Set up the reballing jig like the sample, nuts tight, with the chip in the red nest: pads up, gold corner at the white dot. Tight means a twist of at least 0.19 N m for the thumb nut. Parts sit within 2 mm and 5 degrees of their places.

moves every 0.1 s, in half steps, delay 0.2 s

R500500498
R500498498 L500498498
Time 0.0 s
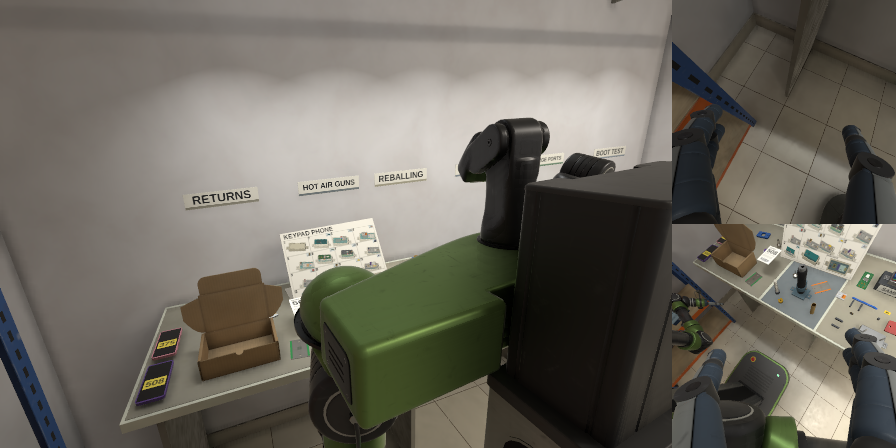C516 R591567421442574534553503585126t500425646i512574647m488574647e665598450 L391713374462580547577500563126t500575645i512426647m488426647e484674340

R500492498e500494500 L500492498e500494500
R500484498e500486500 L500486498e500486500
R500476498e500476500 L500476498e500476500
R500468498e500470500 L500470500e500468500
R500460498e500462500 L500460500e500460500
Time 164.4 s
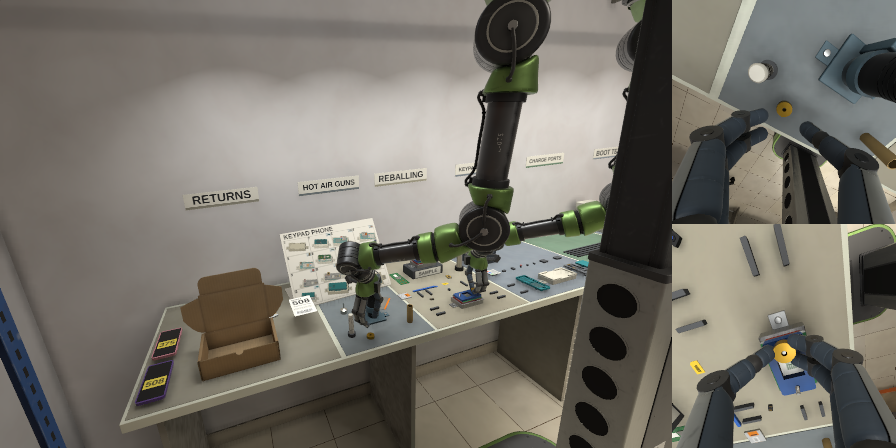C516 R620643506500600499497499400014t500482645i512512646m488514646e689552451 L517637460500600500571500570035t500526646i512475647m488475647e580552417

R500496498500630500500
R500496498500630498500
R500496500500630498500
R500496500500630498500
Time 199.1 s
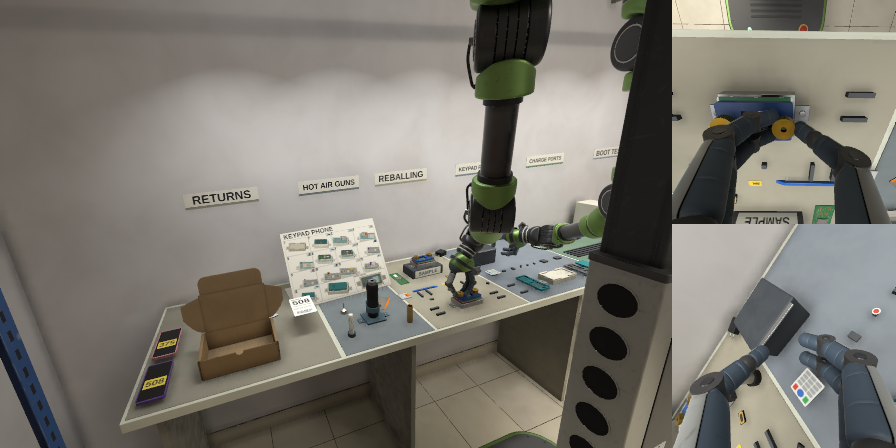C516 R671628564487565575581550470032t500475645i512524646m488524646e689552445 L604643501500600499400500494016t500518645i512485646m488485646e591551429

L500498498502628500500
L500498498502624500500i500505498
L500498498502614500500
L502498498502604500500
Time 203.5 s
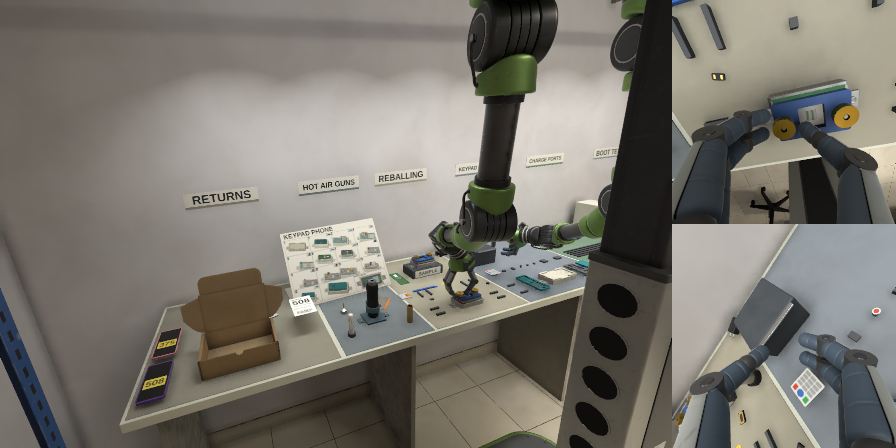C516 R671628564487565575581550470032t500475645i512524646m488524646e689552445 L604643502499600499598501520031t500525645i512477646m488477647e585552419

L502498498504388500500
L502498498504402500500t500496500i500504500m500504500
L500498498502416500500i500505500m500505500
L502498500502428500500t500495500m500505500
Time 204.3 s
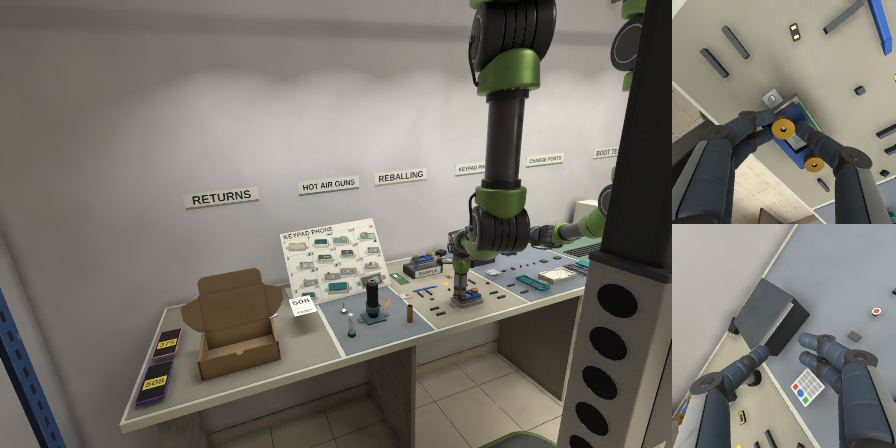C516 R671628564487565575581550470032t500475645i512524646m488524646e689552445 L604643502500600500537500593020t500520645i512483647m488483647e583552408

Lt500496499i500502499m500502499
Lt500491498i500504498m500505498
L502498498500502500500t500487496i500507497m500508497
L502498498500516500500m500508497
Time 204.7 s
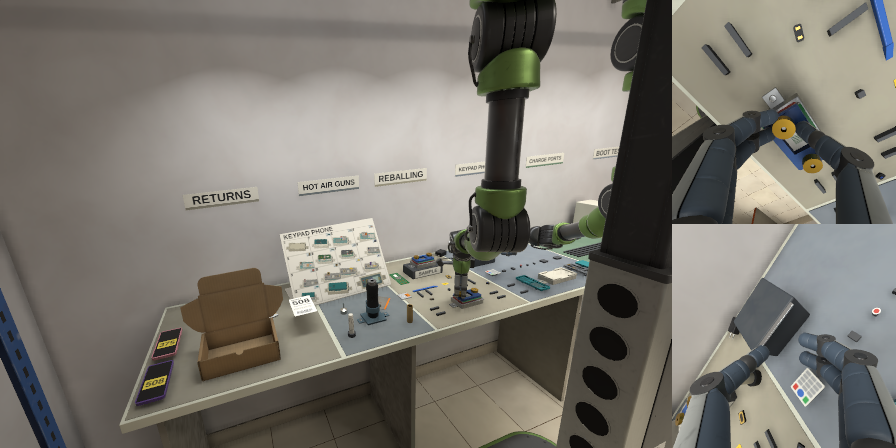C516 R671628564487565575581550470032t500475645i512524646m488524646e689552445 L604643501500600500536500593018t500519645i512485646m488484647e583552408

L500498498500534500500i500508497m500509497
L500498498500550500500
L500498498500560500500
L500498498500570500500
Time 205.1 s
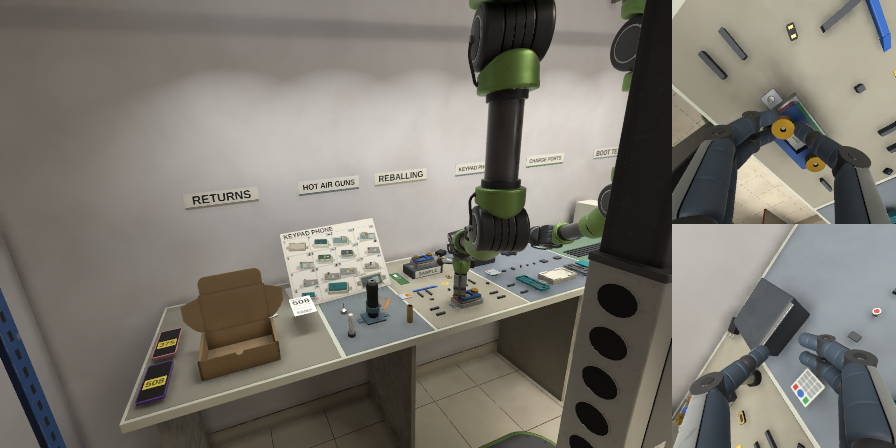C516 R671628564487565575581550470032t500475645i512524646m488524646e689552445 L604643502499600500549501587016t500518645i512486646m488485646e583552408

L500498498500580498500t500492498i500506498m500507498
L500498498500592498500t500491497i500507498
L500498498500604498500t500490496m500508497
L500498498500616498500m500507497
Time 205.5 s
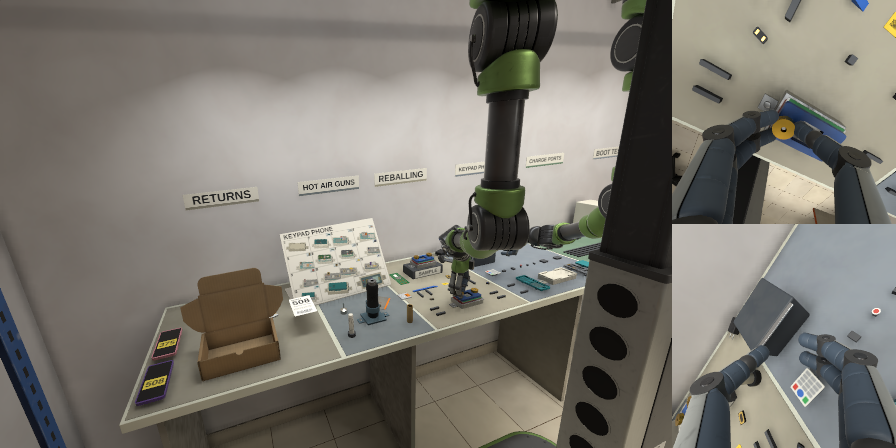C516 R671628564487565575581550470032t500475645i512524646m488524646e689552445 L604643501499600500581501559016t500519645i512486646m488486646e584552412

L500498498500624500500
L500498498500628500500
L500498498500628500500
L500498498498628498500
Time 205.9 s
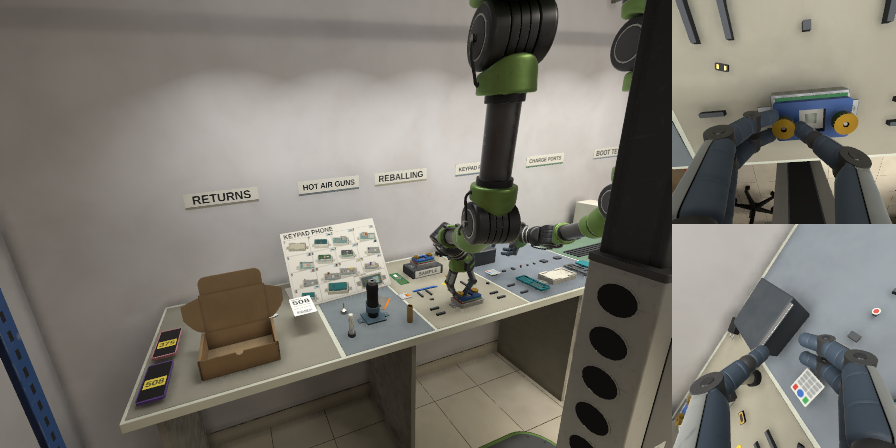C516 R671628564487565575581550470032t500475645i512524646m488524646e689552445 L604643502499600500600501496016t500518645i512486646m488486646e585552423

L500498498498628498500
L500498498498630500500
L498496500498630500500
L498496500498630500500
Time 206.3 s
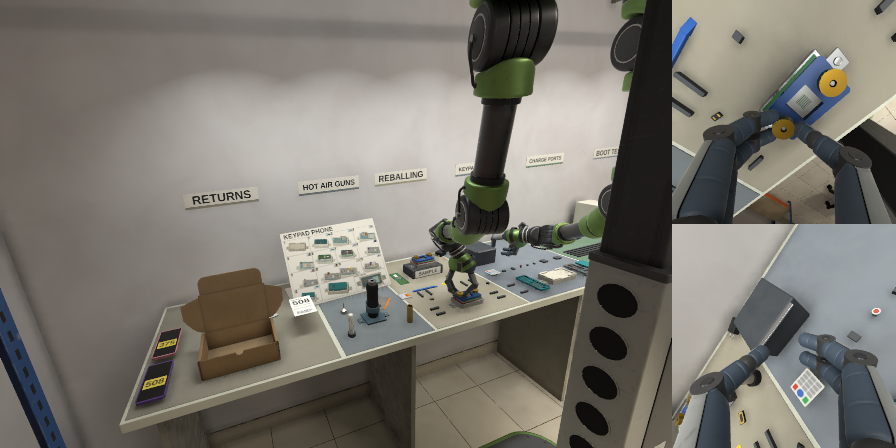C516 R671628564487565575581550470032t500475645i512524646m488524646e689552445 L604643501500600501572501430016t500518645i512486646m488486646e586550435

L498496500498628500500
L500498500498628500500
L500498500500628502500
L500498500500630502500
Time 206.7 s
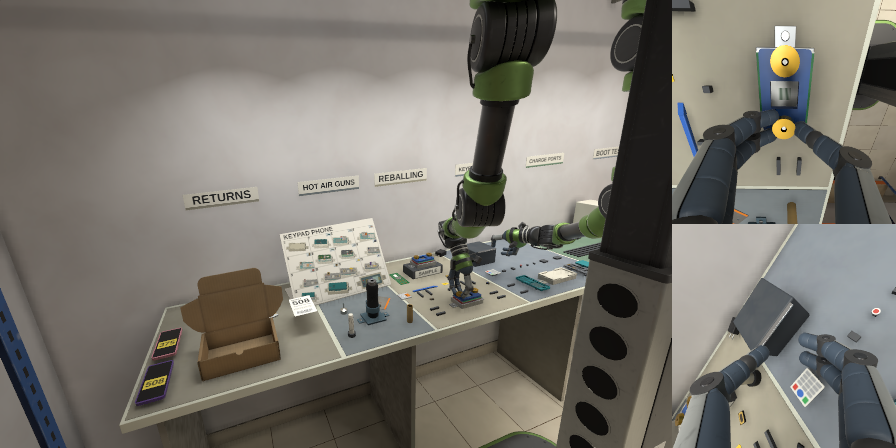C516 R671628564487565575581550470032t500475645i512524646m488524646e689552445 L604643501500600500507500400016t500518645i512486646m488486646e589548443

L500496500500630502500
L500496500500630500500
L500496500500628500500
L500498500500628500500
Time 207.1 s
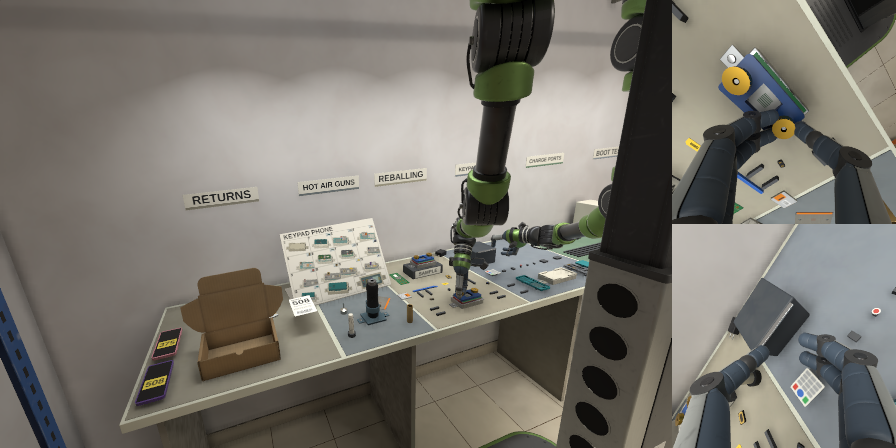C516 R671628564487565575581550470032t500475645i512524646m488524646e689552445 L604643501500600500438500422016t500519645i512486646m488486646e593548441

L500498500500630502500
L500498500500630502500
L500496500500630500500
L500496500500628500500
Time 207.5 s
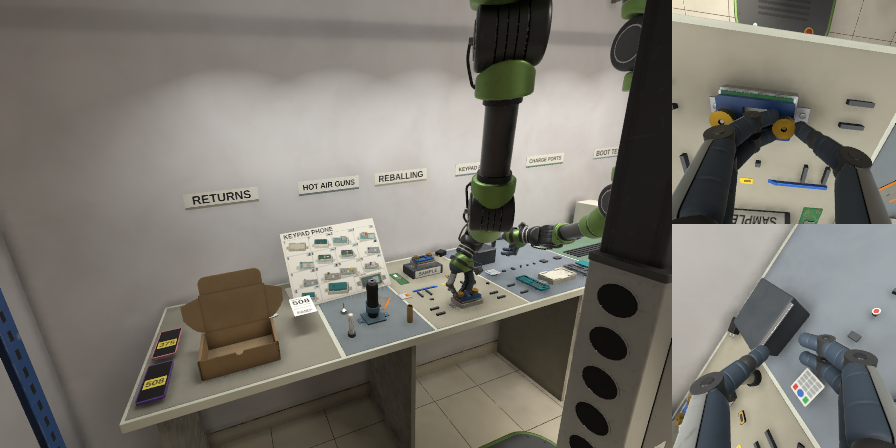C516 R671628564487565575581550470032t500475645i512524646m488524646e689552445 L604643501500600500401500483016t500518645i512486646m488486646e592550432

L500496500502628500500
L500498500502628500500
L500498498502624500500
L500498498502616500500
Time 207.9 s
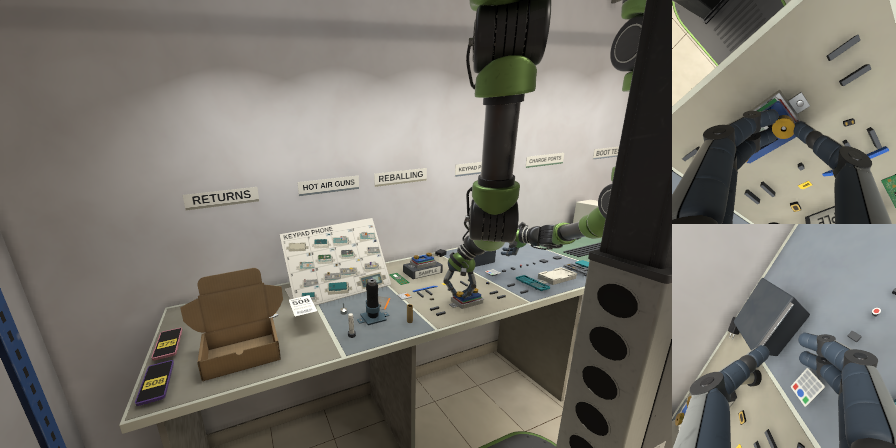C516 R671628564487565575581550470032t500475645i512524646m488524646e689552445 L604643501500600499415500553016t500518645i512486646m488486646e587552420

L500496498502606500500
L500498498502594500500
L502498498502580500500t500492497i500506497m500506498
L500498500502556500500t500497499i500502499m500502499
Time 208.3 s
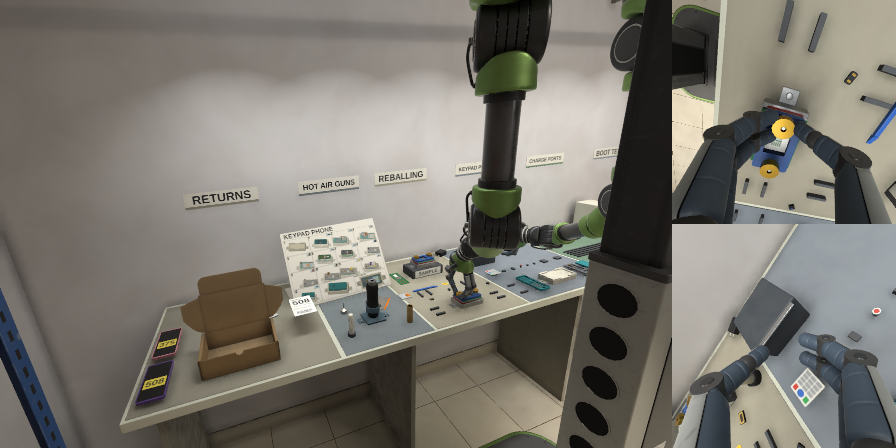C516 R671628564487565575581550470032t500475645i512524646m488524646e689552445 L604643501500600499463501593016t500518645i512486646m488486646e583552411

Lt500501500i500499500m500499500
Lt500502500i500498500m500498500
Lt500503500i500497500m500497500
L500498498t500504500i500496500m500496500
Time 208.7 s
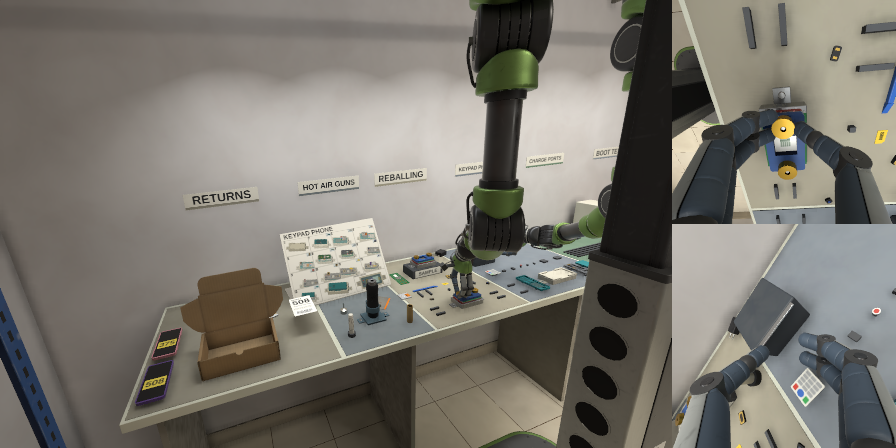C516 R671628564487565575581550470032t500475645i512524646m488524646e689552445 L604643502500600500486500599019t500520645i512484647m488484646e583552409

hold
Lt500501500
Li500496500m500497500
Lt500501501m500497500
L500500496500498500500
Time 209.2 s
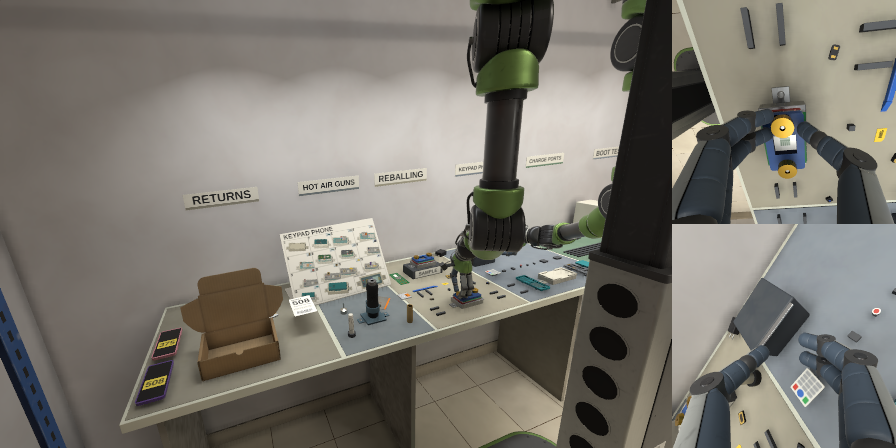C516 R671628564487565575581550470032t500475645i512524646m488524646e689552445 L604643502500600500486500599026t500523645i512480647m488480646e583552409

L500500498500474500500
L500500498500446500500m500499500
L502498500500414500500
L502498500502394500500
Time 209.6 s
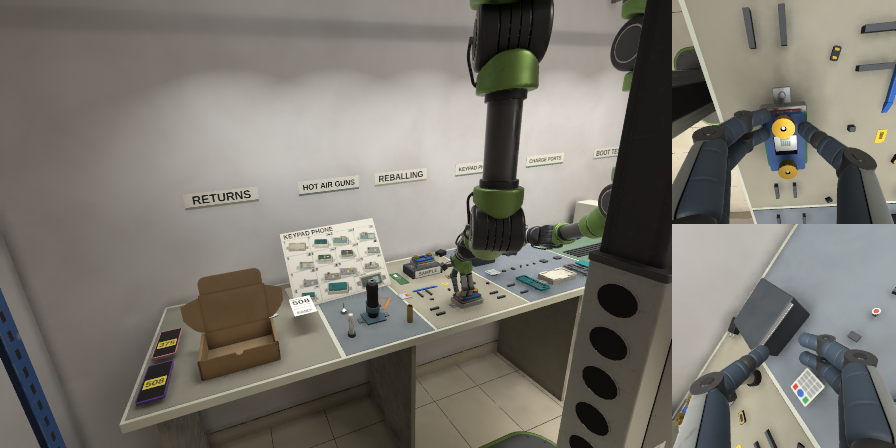C516 R671628564487565575581550470032t500475645i512524646m488524646e689552445 L604643501500600500480500598030t500524646i512477647m488477646e583552410

L500498500502378502500
L500498500502368502500
L500498500500362502500
L500498500500360502500
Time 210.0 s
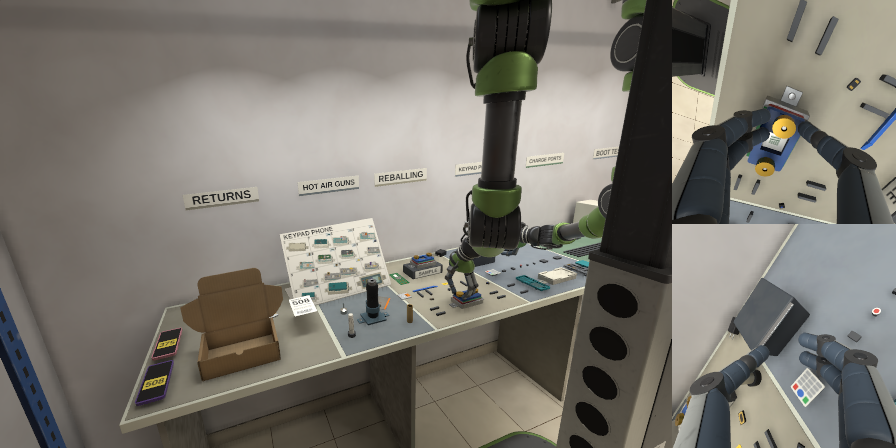C516 R671628564487565575581550470032t500475645i512524646m488524646e689552445 L604643501500600500428500570031t500524646i512477647m488477647e586552418

L500498500500358502500
L500498498500358500500
L500498498500358500500
L500498498498360500500
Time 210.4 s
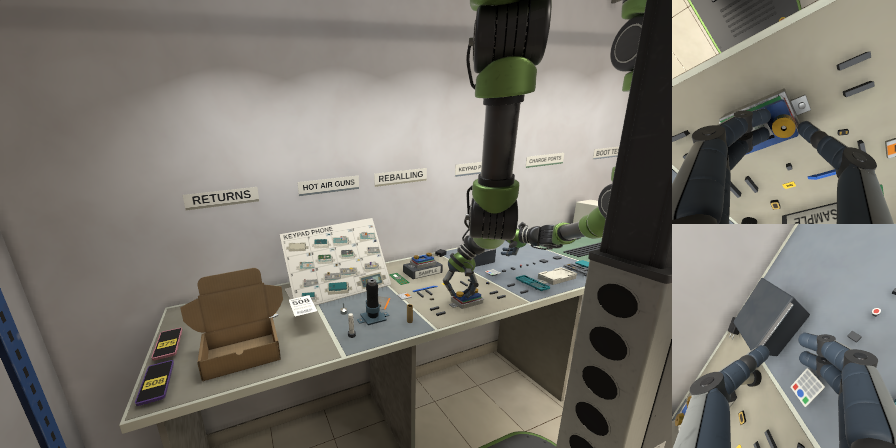C516 R671628564487565575581550470032t500475645i512524646m488524646e689552445 L604643502500600501400500498030t500524646i512477646m488477647e591551431

L500498498498360500500
L498498498498360500500
L498498498500360500500
L498498498500360500500
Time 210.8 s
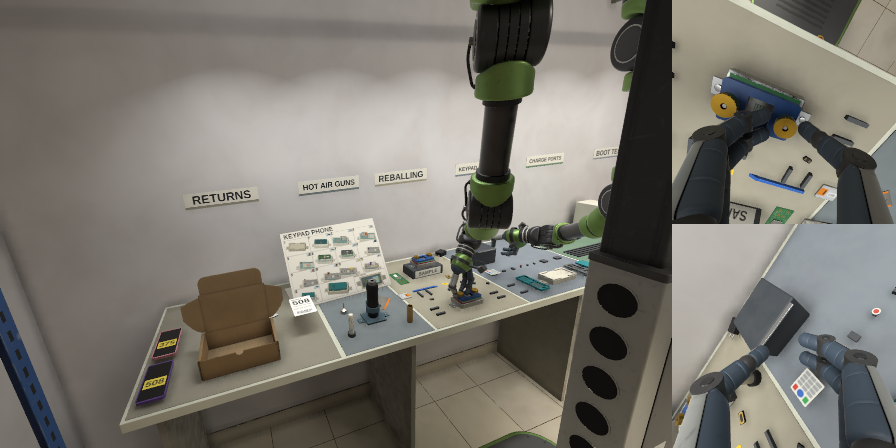C516 R671628564487565575581550470032t500475645i512524646m488524646e689552445 L604643502500600501432500427031t500524646i512477647m488477647e593548441

L498498498500360500500
L498498496500358498500
L500498498500358498500
L500498498500358498500
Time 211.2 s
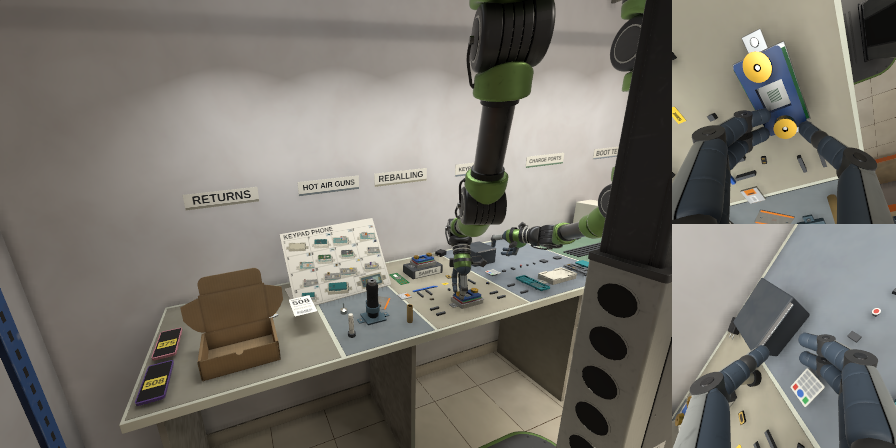C516 R671628564487565575581550470032t500475645i512524646m488524646e689552445 L604643502499600501505501400031t500525646i512477647m488477647e589548443

L500498496500360498500
L500498496500360500500
L500498496500360500500
L500498496502360500500
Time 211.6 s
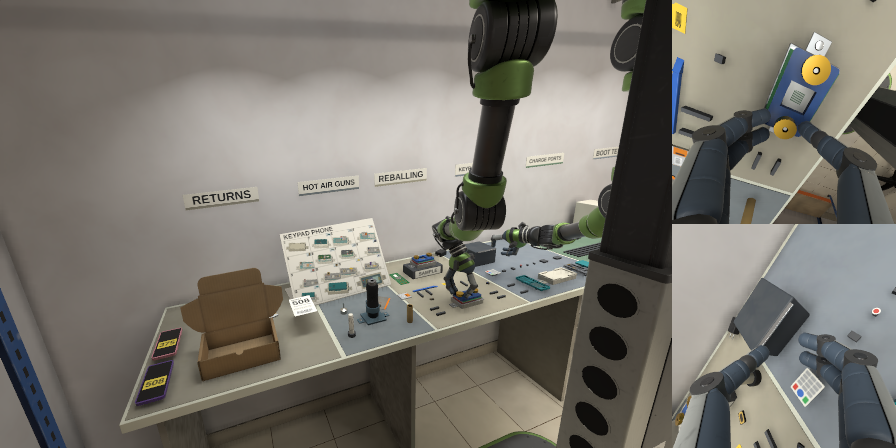C516 R671628564487565575581550470032t500475645i512524646m488524646e689552445 L604643502499600500575501434031t500525646i512477647m488477647e586550434

L500500496502360500500
L500500496502360500500
L500500496502364500500
L500498498502372500500
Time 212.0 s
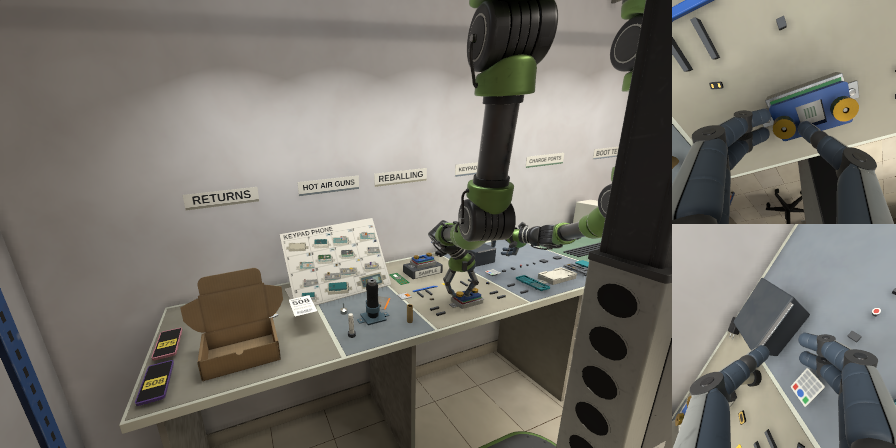C516 R671628564487565575581550470032t500475645i512524646m488524646e689552445 L604643502499600499600501508031t500524646i512477647m488477647e585552420

L502498498504386500500
L502498498504400500500t500496500i500503500m500503500
L502498498504414500500t500494500i500505500m500505500
L500500502502426500500
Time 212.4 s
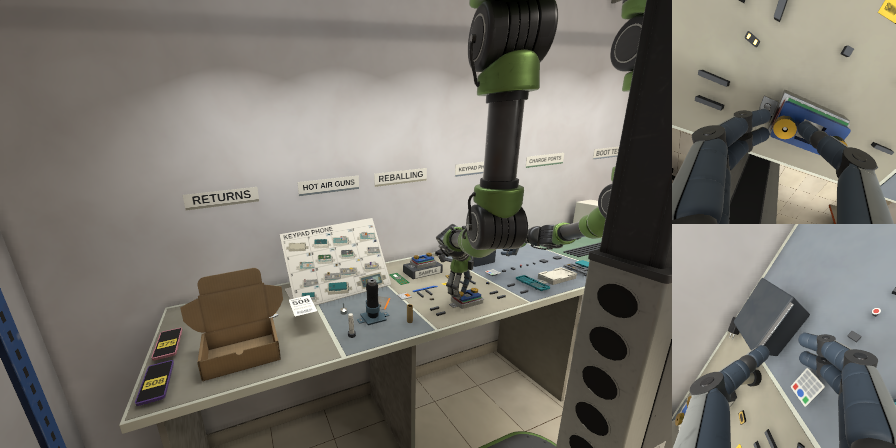C516 R671628564487565575581550470032t500475645i512524646m488524646e689552445 L604643501499600499570501571030t500524646i512477647m488477647e584552410

L502500500502450500500t500499500i500505500m500505500
Li500505500m500505500
Li500505500m500505500
L500498498i500505500m500505500
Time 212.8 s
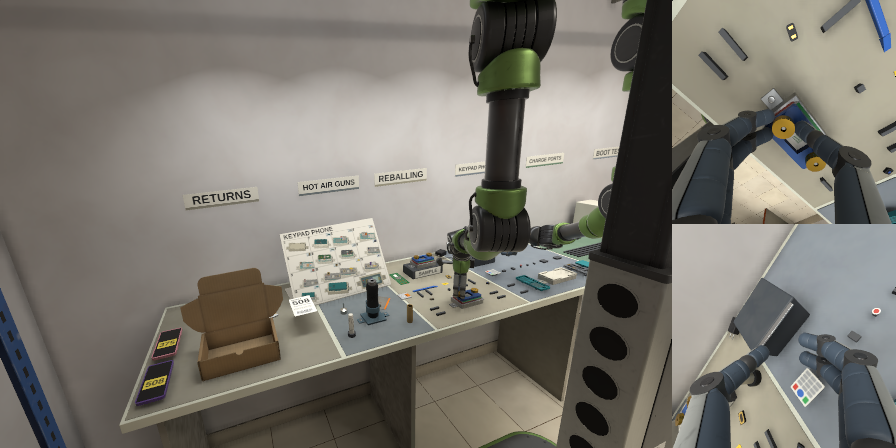C516 R671628564487565575581550470032t500475645i512524646m488524646e689552445 L604643502500600500538500593021t500520646i512482647m488482647e583552408

Lt500497499i500501499m500501499
Lt500493497i500504498m500503498
L500498500500508500500t500487495i500508496m500508496
L500498500500524500500t500480492i500515494m500515494
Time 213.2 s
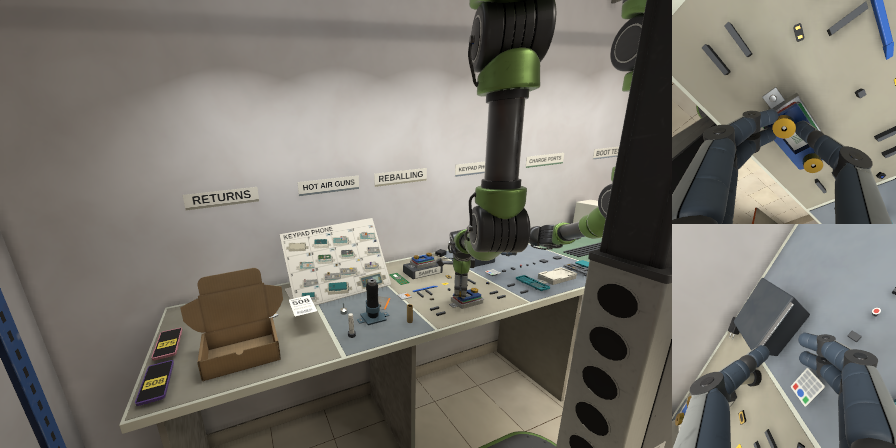C516 R671628564487565575581550470032t500475645i512524646m488524646e689552445 L604643501500600500536500593018t500520645i512485647m488485646e583552407

L500498498500542500500t500477489i500518492m500518492
L500498496500556500500t500478490
L502498496500566500500m500518492
L500498496500576498500i500516493
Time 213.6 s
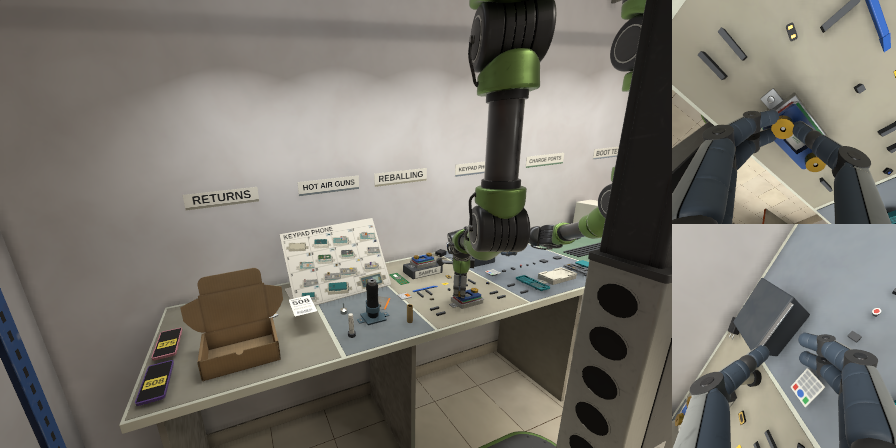C516 R671628564487565575581550470032t500475645i512524646m488524646e689552445 L604643502499600500549501587014t500517644i512487646m488486646e584552408

L500498498500588498500
L500498498500600498500
L500498498500612498500
L500498496500620498500
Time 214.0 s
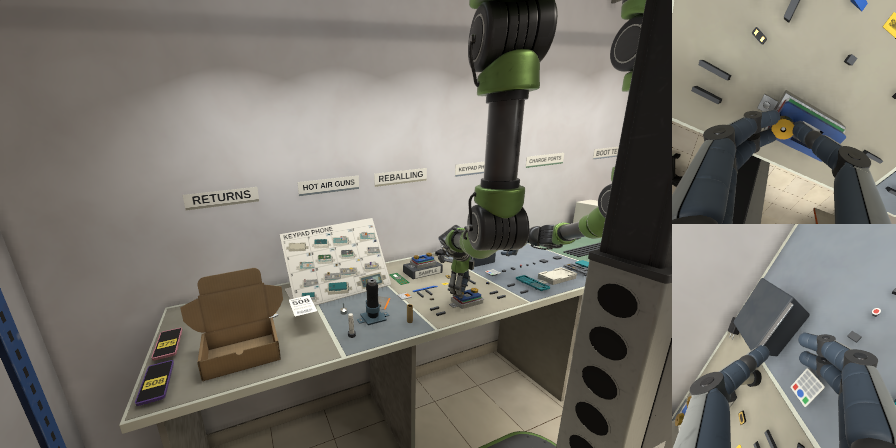C516 R671628564487565575581550470032t500475645i512524646m488524646e689552445 L604643502499600500581501559014t500517644i512487645m488486646e584552413

L500496498500626498500
L500496498498630500500
L498496498498630500500
L498496498498630500500
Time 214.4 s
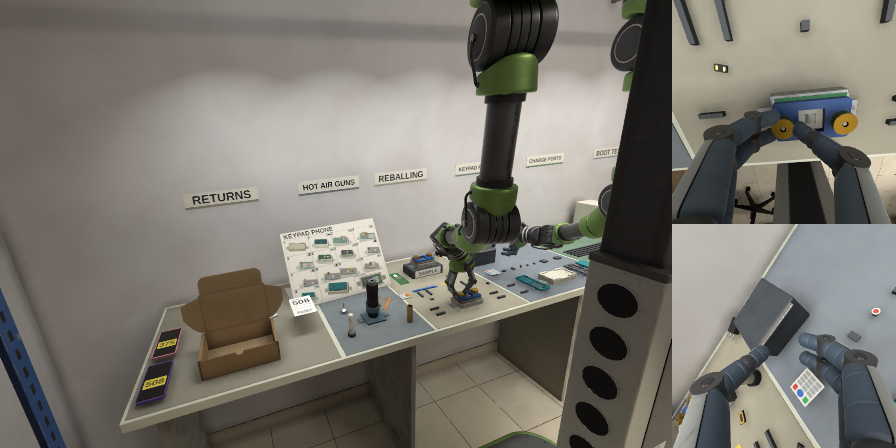C516 R671628564487565575581550470032t500475645i512524646m488524646e689552445 L604643502499600501600501495014t500517644i512487645m488486646e585552425

L498496498498630500500
L498496498498630500500
L498496498498630500500
L498496500498630502500
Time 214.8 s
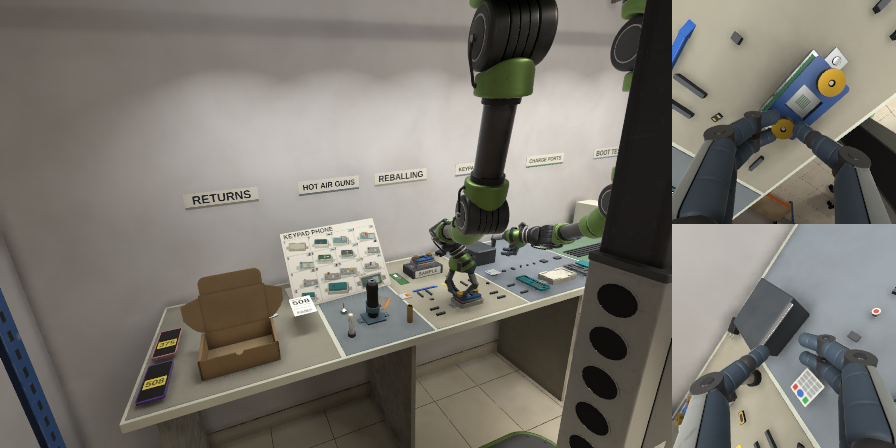C516 R671628564487565575581550470032t500475645i512524646m488524646e689552445 L604643501500600501571501429014t500517644i512487645m488486646e586550437

L498496500498632502500
L498496500498632502500
L498496500498632502500
L498496500500630502500
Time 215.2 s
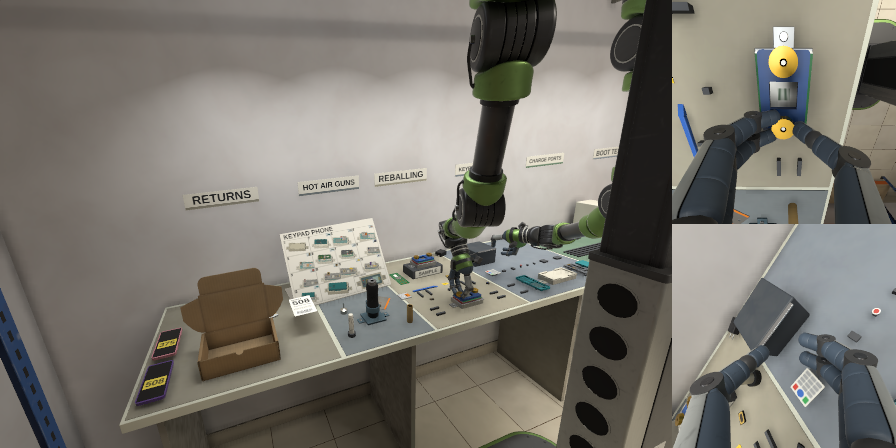C516 R671628564487565575581550470032t500475645i512524646m488524646e689552445 L604643501500600501505501400014t500517644i512487645m488486646e590548443

L498496502500630502500
L498496502500630502500
L500496502500632502500
L500496502502632502500
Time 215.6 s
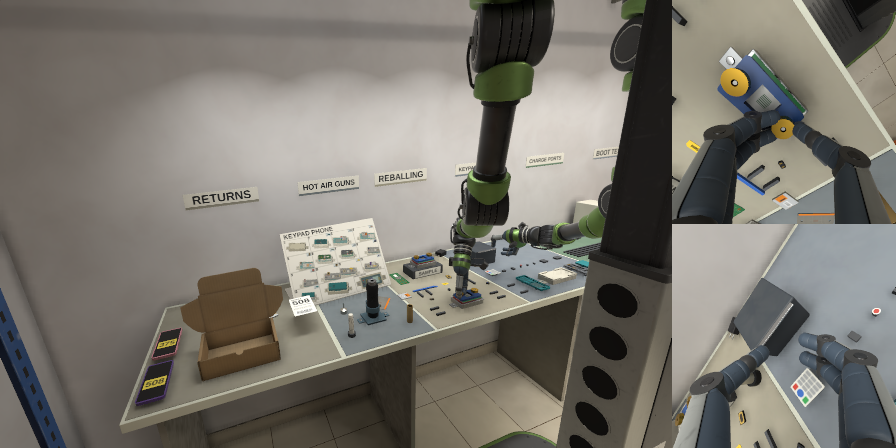C516 R671628564487565575581550470032t500475645i512524646m488524646e689552445 L604643501501600500437500423014t500517644i512487645m488486646e593548440

L500496502502632502500
L500496502502632502500
L500496502502632502500
L502496502502632500500
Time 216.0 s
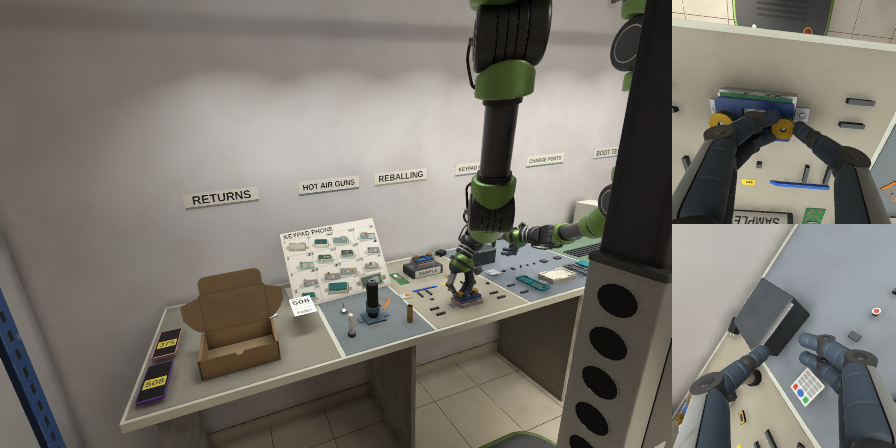C516 R671628564487565575581550470032t500475645i512524646m488524646e689552445 L604643501501600499401500486014t500517644i512487645m488486646e591551430

L502496500502612502500
L500496498502574502500
Li500519492m500513494
hold
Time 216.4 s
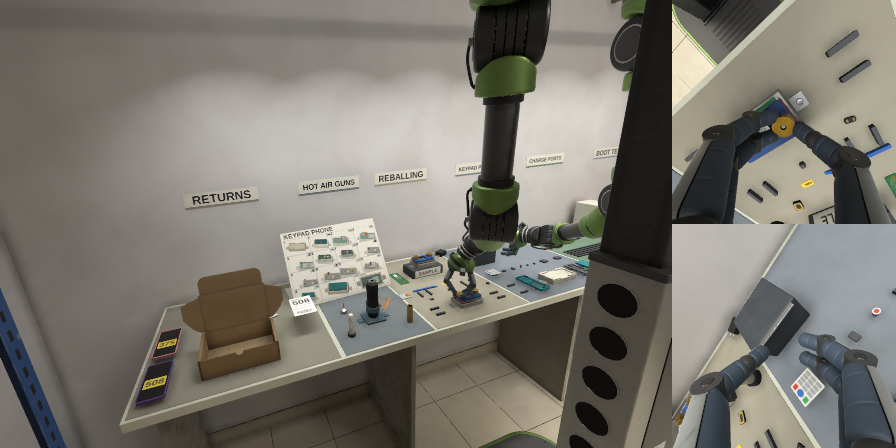C516 R671628564487565575581550470032t500475645i512524646m488524646e689552445 L604643502500600500415500552013t500517644i512485646m488489645e587552420

L499498494500504500500
Li500521491
hold
L497498494500504500500
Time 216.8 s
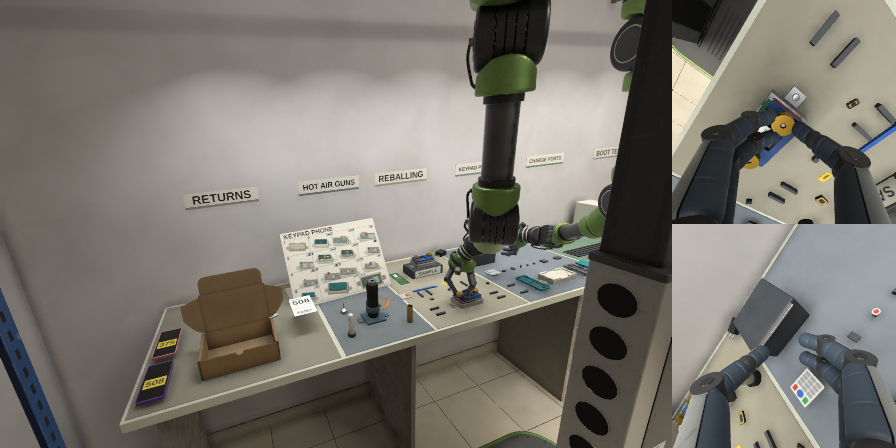C516 R671628564487565575581550470032t500475645i512524646m488524646e689552445 L604643502499600500420499560014t500517644i512484646m488489645e586552419

L497498494500530500500
L497498494500560500500
L497498492500560500500m500511495
Li500523490m500508497
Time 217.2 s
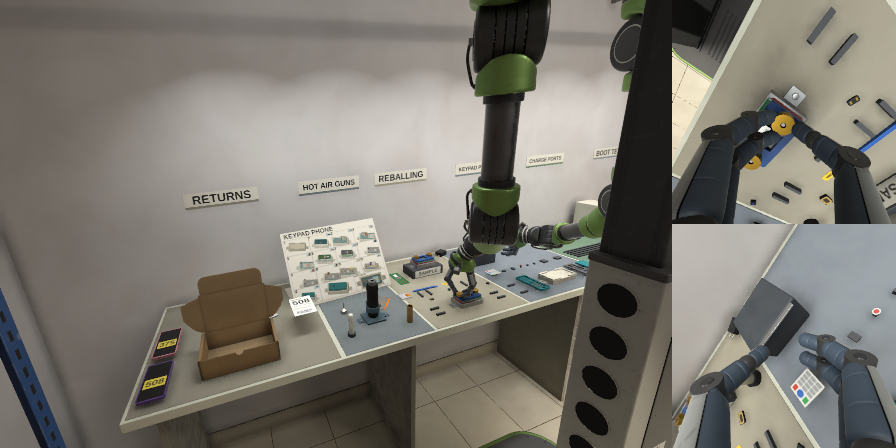C516 R671628564487565575581550470032t500475645i512524646m488524646e689552445 L605643502500600500429500570012t500516644i512483647m488491644e586552417

Lt500480491i500525489m500505498
L493502491i500526488m500502500
hold
Lt500485493i500523490m500508496
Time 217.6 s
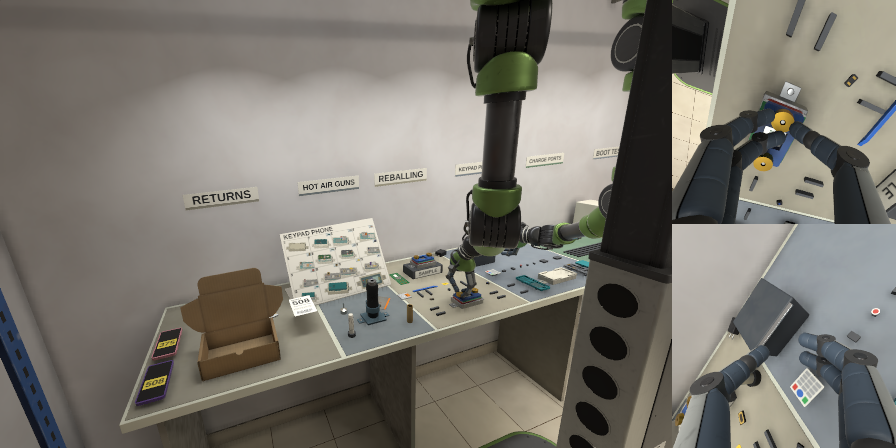C516 R671628564487565575581550470032t500475645i512524646m488524646e689552445 L605642502499600501441499581005t500510641i512482647m488495643e584552415

Lt500491497i500513496m500504498
Lt500499500i500501500m500501500
Lt500502500i500499500m500498500
Lt500503500i500498499m500497500
Lt500505500i500497499m500495500
Lt500509502i500496499m500488502
Lt500514504m500482503
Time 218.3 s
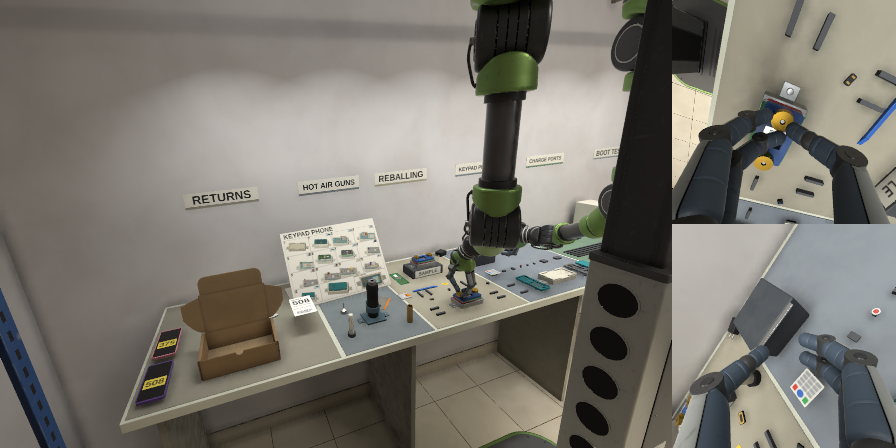C516 R671628564487565575581550470032t500475645i512524646m488524646e689552445 L605642503500600501442499581007t500511641i512479648m488495642e584552414

Lt500516505i500499499m500478505
Lt500509504m500476506
Lt500502502m500483504
L500500498500480500500t500498500m500498501
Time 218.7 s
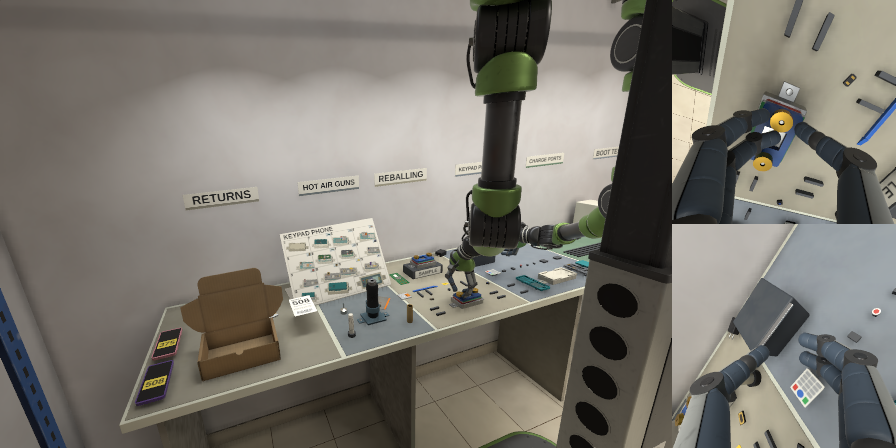C516 R671628564487565575581550470032t500475645i512524646m488524646e689552445 L604643502499600500442500581033t500526645i512476647m488476646e584552414

L500500498500438500500m500505499
L502500500500398500500m500507499
L500498500502374500500
L500498500502364500500
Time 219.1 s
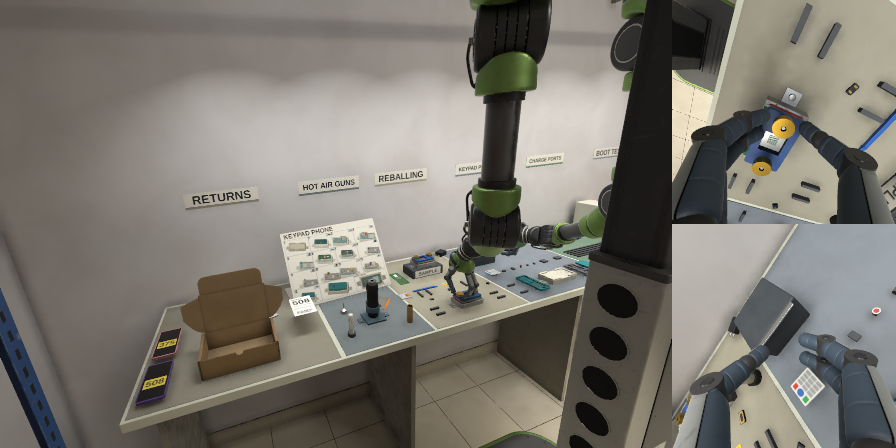C516 R670628564487565575581550470032t500475645i512524646m488524646e689552445 L604643501500600500428500569033t500525645i512477646m488474647e586552418

L500498498500362502500
L500498498498360502500
L500498498498360502500
L498498498498360500500
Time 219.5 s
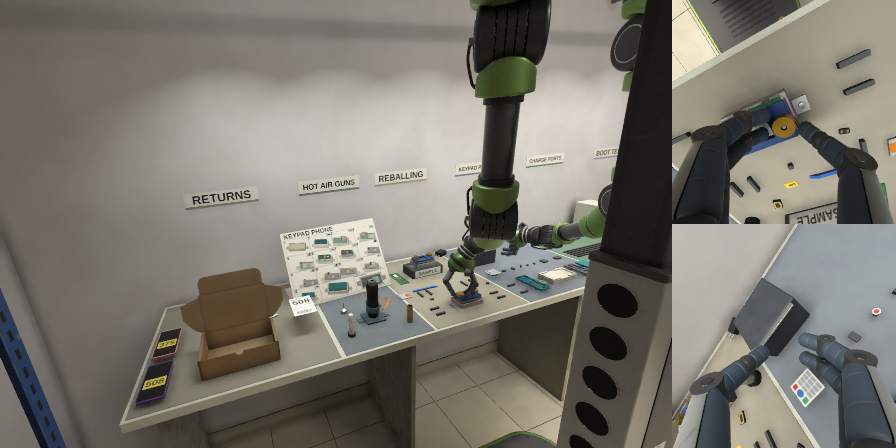C516 R671628564487565575581550470032t500475645i512524646m488524646e689552445 L604643501500600501400500500031t500524645i512477646m488476646e591551431

L498498498500362500500
L498496498500382500500
L498496498498422500500
hold
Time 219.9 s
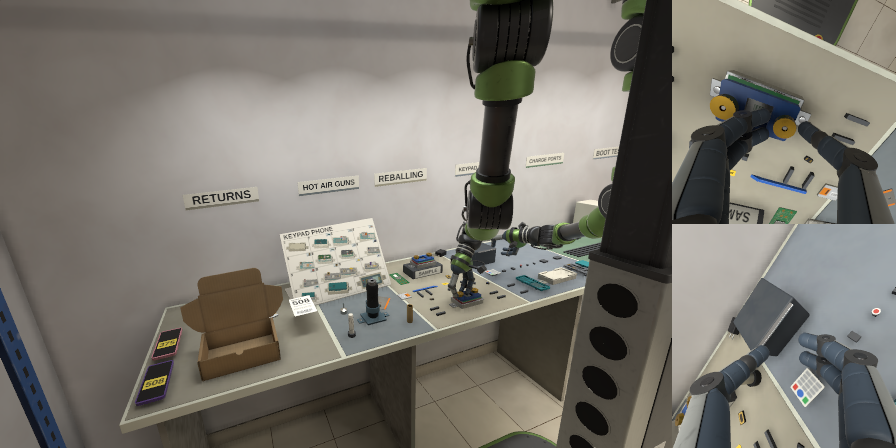C516 R671628564487565575581550470032t500475645i512524646m488524646e689552445 L604643502500600501435500424031t500524645i512477646m488476646e593548441

hold
L500500498500498500500t500496500i500504500m500505500
L500500498
Lt500496500i500504500
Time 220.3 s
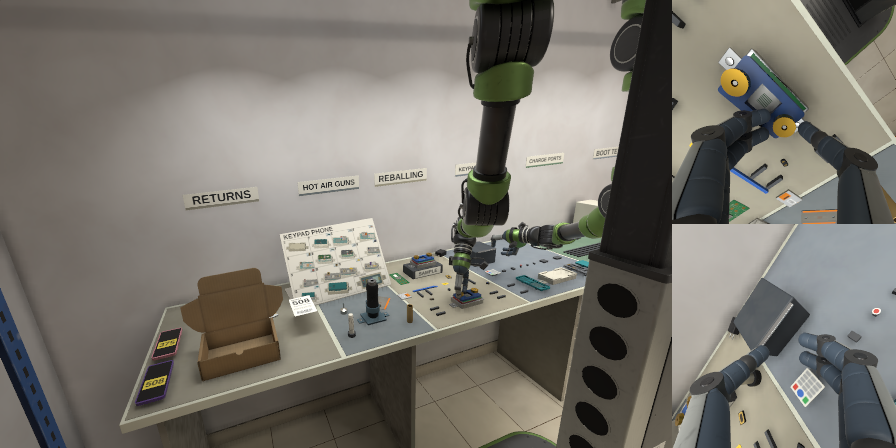C516 R671628564487565575581550470032t500475645i512524646m488524646e689552445 L604643502500600500449500414031t500524645i512477646m488477646e592548443

Lt500496500i500504500m500505500
Lt500496500i500504500m500504500
Lt500501500i500504500m500504500
Lt500501500i500504500m500505500
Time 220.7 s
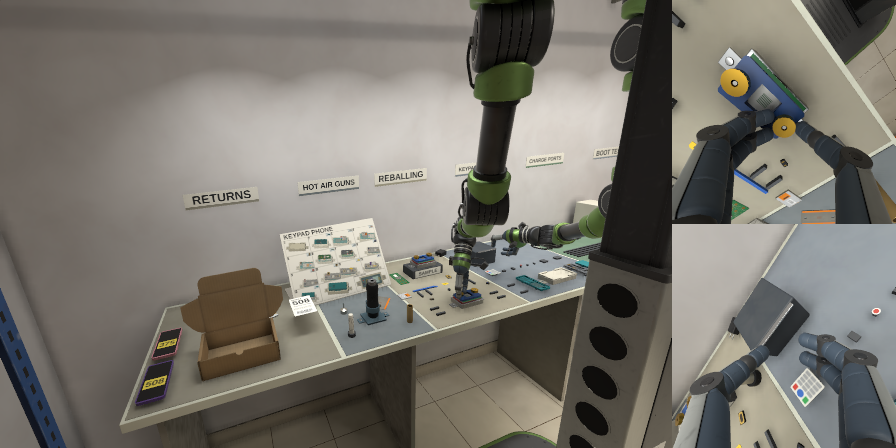C516 R671628564487565575581550470032t500475645i512524646m488524646e689552445 L604643501500600500449500414020t500520646i512482646m488483646e592548443

Li500504500
Li500505500m500502500
Li500499500
Lt500491497i500505498m500507498
Lt500482493i500511495m500513495
Lt500478491i500516494m500517493
Lt500480491i500516493
L502498498500506500500t500480491i500516493m500518492
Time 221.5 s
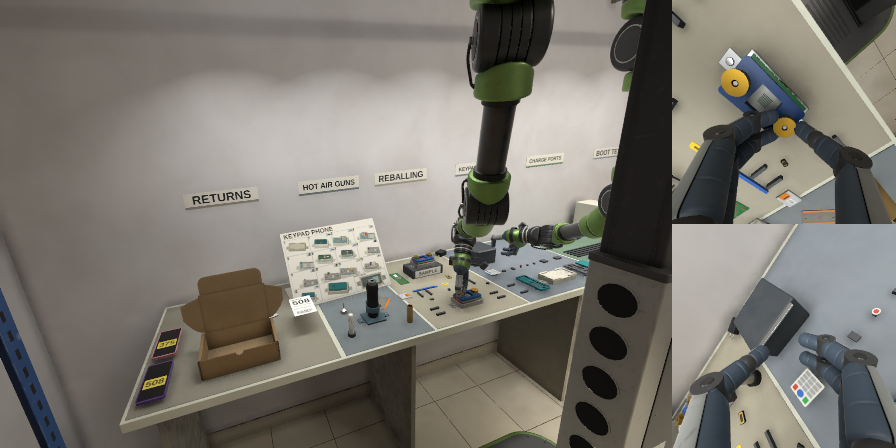C516 R671628564487565575581550470032t500475645i512524646m488524646e689552445 L604643501500600500449500414015t500518645i512486646m488487647e592548443

L504498496500522500500
L504498496500546500500t500480491i500517493
L504498496500578500500t500478490i500518492m500519491
L504498496500604500500
L502498496500620500500i500516493
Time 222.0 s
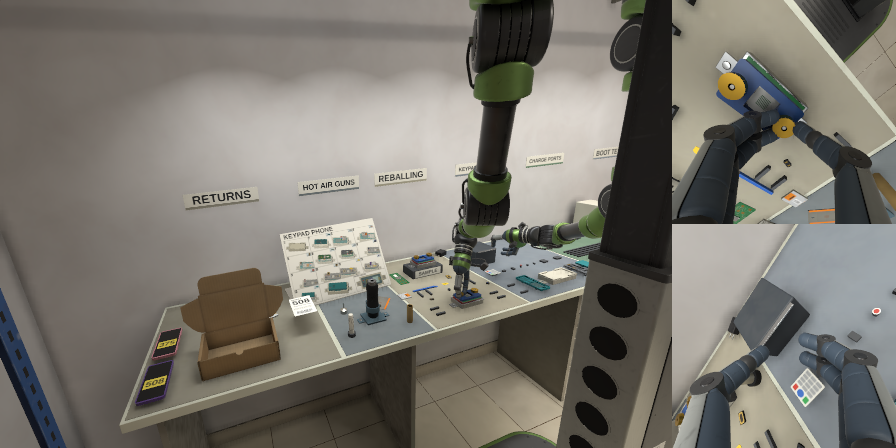C516 R671628564487565575581550470032t500475645i512524646m488524646e689552445 L604643501500600500437500422014t500518644i512487646m488487646e593548440

L502498496500608500500t500487495i500509497m500511496
L502498496498574500500t500498500i500501500m500501500
Lt500501500i500500499m500497501
L501498494500514502500t500502500i500499499m500496500
